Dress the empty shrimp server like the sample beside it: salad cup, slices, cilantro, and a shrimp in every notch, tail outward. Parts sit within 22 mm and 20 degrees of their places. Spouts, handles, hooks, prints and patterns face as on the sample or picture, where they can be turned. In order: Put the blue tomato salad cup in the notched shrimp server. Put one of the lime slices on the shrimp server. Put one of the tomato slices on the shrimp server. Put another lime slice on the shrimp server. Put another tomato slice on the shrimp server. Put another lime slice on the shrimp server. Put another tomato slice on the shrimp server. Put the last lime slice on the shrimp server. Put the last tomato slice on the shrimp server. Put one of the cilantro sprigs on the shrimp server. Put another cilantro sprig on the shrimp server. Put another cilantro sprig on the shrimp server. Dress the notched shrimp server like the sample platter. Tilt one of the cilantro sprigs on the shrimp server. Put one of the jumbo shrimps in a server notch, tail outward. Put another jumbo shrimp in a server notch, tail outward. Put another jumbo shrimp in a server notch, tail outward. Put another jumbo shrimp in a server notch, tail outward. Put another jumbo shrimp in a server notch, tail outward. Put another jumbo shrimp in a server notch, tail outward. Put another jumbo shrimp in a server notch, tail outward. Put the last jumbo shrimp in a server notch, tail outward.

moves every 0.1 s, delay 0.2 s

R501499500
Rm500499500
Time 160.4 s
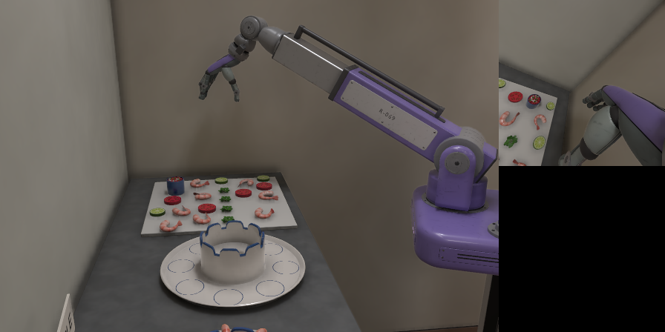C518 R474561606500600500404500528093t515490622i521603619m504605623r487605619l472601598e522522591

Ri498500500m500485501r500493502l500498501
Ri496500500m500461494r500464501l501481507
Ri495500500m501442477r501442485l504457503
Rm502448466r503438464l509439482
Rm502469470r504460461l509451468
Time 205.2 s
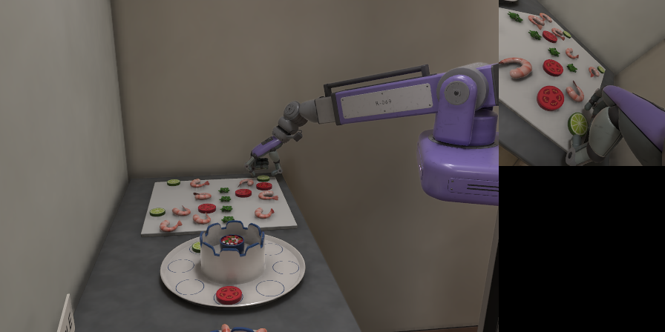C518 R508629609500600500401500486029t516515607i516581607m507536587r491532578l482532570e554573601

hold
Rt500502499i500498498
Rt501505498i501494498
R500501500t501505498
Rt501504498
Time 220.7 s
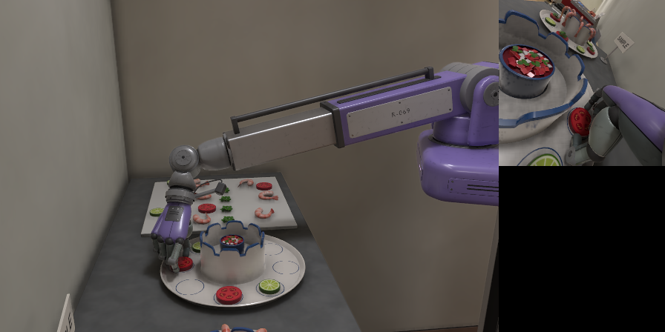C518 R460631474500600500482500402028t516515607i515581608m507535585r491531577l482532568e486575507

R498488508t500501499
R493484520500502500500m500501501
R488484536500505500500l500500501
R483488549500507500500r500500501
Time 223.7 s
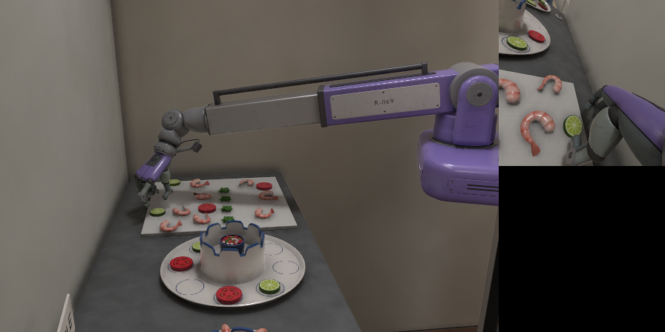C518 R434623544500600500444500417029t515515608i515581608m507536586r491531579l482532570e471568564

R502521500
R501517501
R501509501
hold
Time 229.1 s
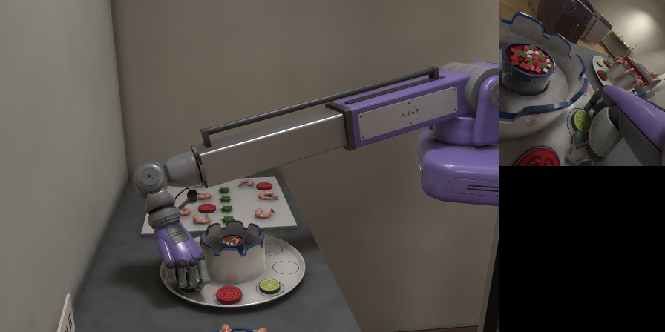C518 R468631453500600500561500421022t516520606i516577605m507535584r492531576l482532568e472575481

R501493502t500497501i499503502m500501502l500500502
R501483505499502502500t499493505i498505507r500500501l500501502
R502471513499506504500i499506507
R502461523500511506500t499495504
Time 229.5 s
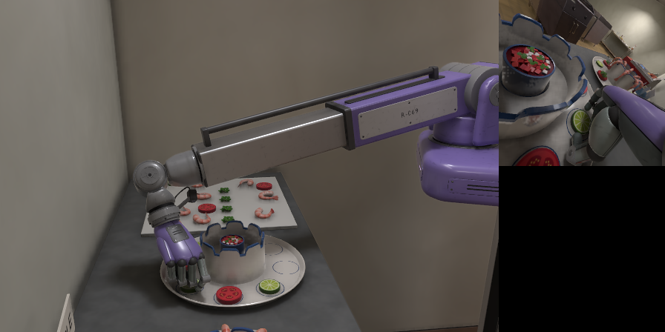C518 R468628454499600500561501421028t516516608i516581608m507536586r492531578l482532569e472573482

R502454533500516507500
R502451540500521508500t500499501i500500501
R503454546500524508500
R503461552500527507500
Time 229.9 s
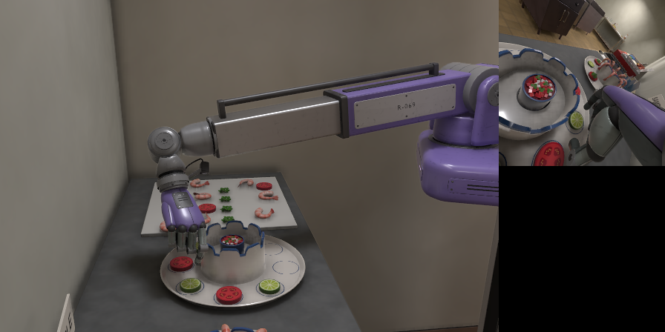C518 R468612465490600501543505410035t515510612i515585613m507536586r492531578l482532570e482558495

R502470558499530505500
R501478562499532503500
R501486564498533502500
R501493565497534501500
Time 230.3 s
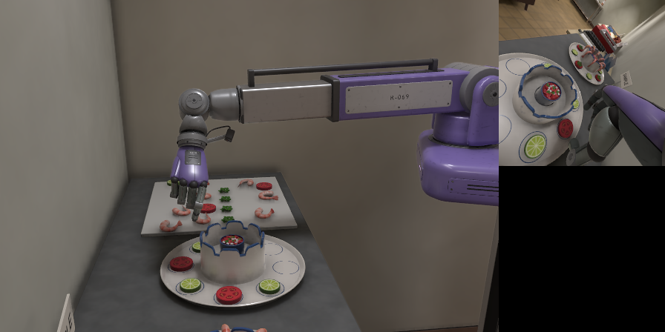C518 R468599487484599505504506400035t515511612i515585613m507536586r492531578l482532570e496547516

R501499567497534501500
R501505566496533500500
R500512565496532499500
R500519563495531497500
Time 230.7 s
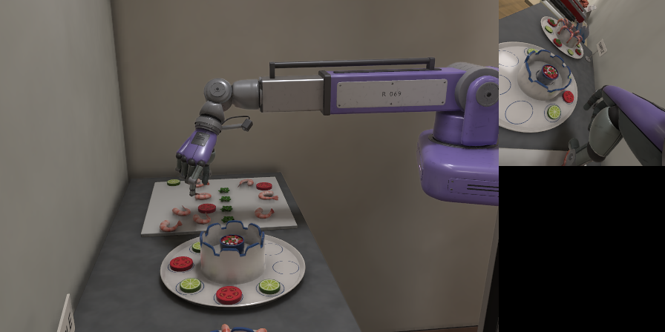C518 R468599516487599506455500411035t515511612i515585613m507536586r492531578l482532570e508547536

R500527560495529496500
R500533554496526496500
R500536546496522496500
R500534538497517496500
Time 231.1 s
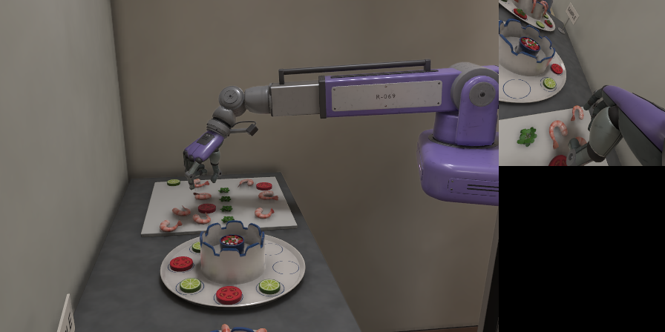C518 R468610538494600503425498434035t515511612i515585613m507536586r492531578l482532570e514556552

R501529529498512496500
R501522520499508497500
R501514511499504498500
R500506505500502499500
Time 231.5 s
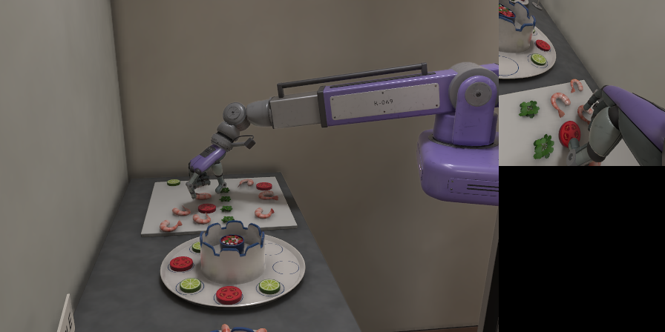C518 R468620548499600500416499446035t515511612i515585613m507536586r492531578l482532570e514565560

hold
R501499500
hold
hold
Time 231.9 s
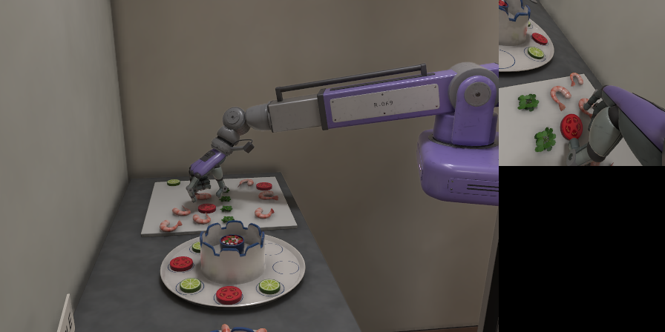C518 R468621549500600500415500447035t515511612i515585613m507536586r492531578l482532570e514567561

hold
R501509501
R501518501
R501521500
R501516500
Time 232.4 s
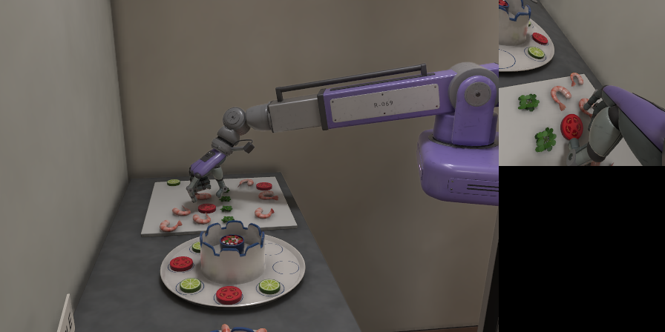C518 R468625549500600500415500447035t515511612i515585613m507536586r492531578l482532570e514569561

R501509500
hold
hold
R501502501t501504495i501496495
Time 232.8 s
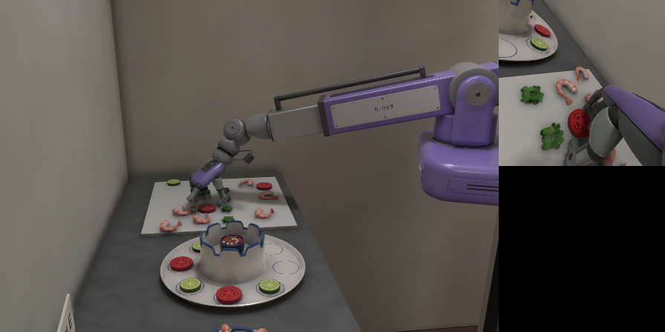C518 R468629549500600500415500447035t515511612i515585613m507536586r492531578l482532570e513573561

R500503501t501506495i501495493
R500503500i501495493
R501502500t501505498i501495496
R501502500t500501499i500499500
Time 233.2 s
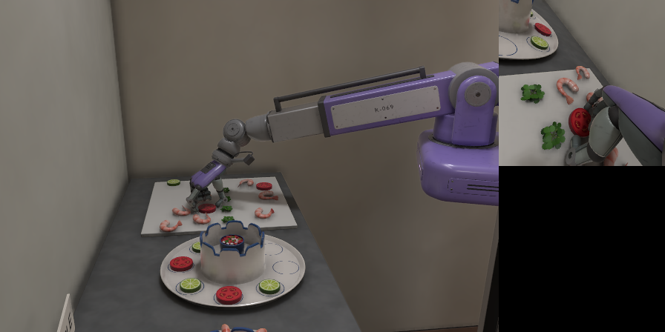C518 R468630549500600500415500447028t516516607i516580607m507536586r492531578l482532570e513574561

Rm500500499r500500499
Rm500499499r500500498l501500499
R501501501
Rm500499499r500500498
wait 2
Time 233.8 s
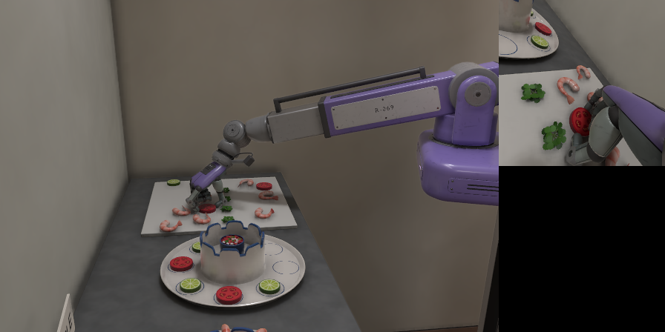C518 R468631549500600500415500447026t516517607i516580607m507535585r492531577l482532569e513574561

R501498500
R501494500
R501486498500502500500t500501500i500499499m500500499
R503480494500504500500
R511484479500511500500
R518491464500519500500
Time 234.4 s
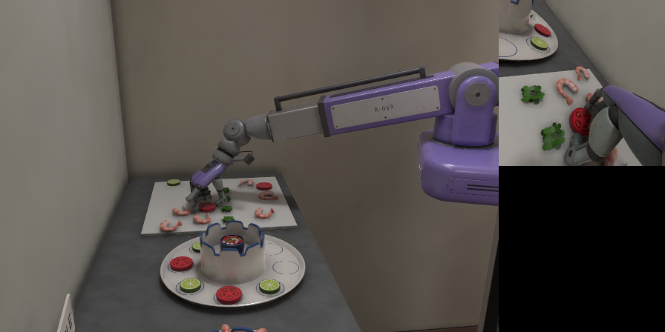C518 R468626548500600500414500449026t516517607i516580606m507535584r492531577l482532569e514571560

R523496454500527500500
R524498451500531500500
R524499451500533500500
R522500452499533500500
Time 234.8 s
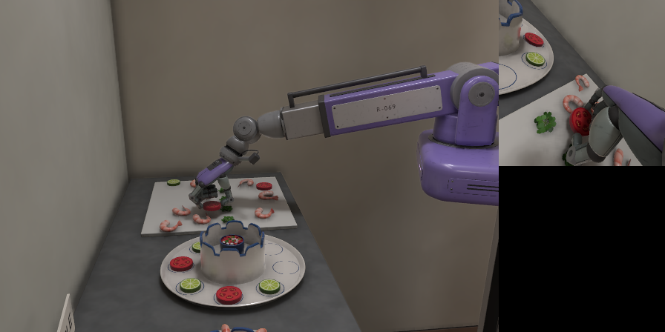C518 R475624534501600500403501474026t516517607i516580606m507535584r492531577l482532569e527568540

R522500453499534501500
R522501454500532501500
R520502458500528501500
R517505464500522500500
